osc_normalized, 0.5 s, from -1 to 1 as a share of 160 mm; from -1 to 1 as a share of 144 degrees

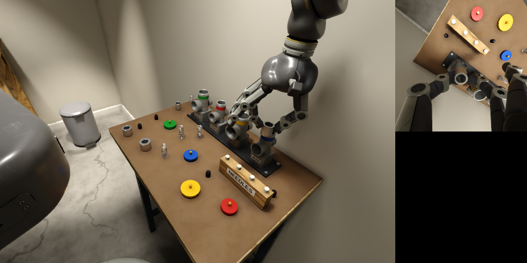R 570 -195 170, -2 6 -100, -32 95 6, 25, tips 0 -25 176, 30 96 176, 0 23 177, -30 96 176. Camera 118 -279 458, 65 45 -61, 58 -81 3

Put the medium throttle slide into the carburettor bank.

[0.157, 0.004, 0.007, -0.001, -0.002, 0.005, 0.87, 0.000, 0.000, 0.000, 0.000, 0.000, 0.000, 0.000, 0.000, 0.000, 0.000, 0.000, 0.000]
